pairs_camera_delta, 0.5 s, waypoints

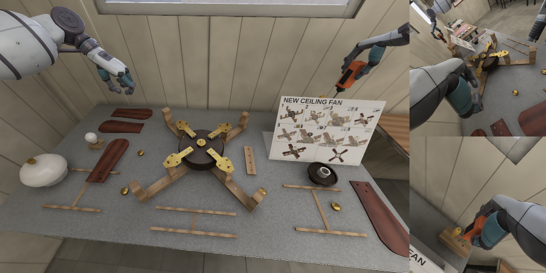R 642 -279 633, 2 67 75, -9 -74 67, 36, tips 22 29 153, 33 85 155, 9 86 155. L -342 -182 622, 1 66 75, -98 -14 13, 6, tips 24 -39 133, 26 -78 136, 9 -54 93. Base. Camera 618, 0 -67 -75

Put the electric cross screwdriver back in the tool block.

R: position x=+47 y=+23 z=+60 rotation rx=+0.2 ry=+4.4 rz=+3.7 grip=-15 thumb thumb_x=+0 thumb_y=+25 thumb_z=-6 index index_x=-1 index_y=-11 index_z=-3 middle middle_x=-1 middle_y=-13 middle_z=-4 | L: position x=+0 y=-1 z=-1 rotation rx=+0.1 ry=+0.1 rz=-0.1 thumb thumb_x=+0 thumb_y=+0 thumb_z=+0 index index_x=+0 index_y=+0 index_z=+0 middle middle_x=+0 middle_y=+0 middle_z=+0
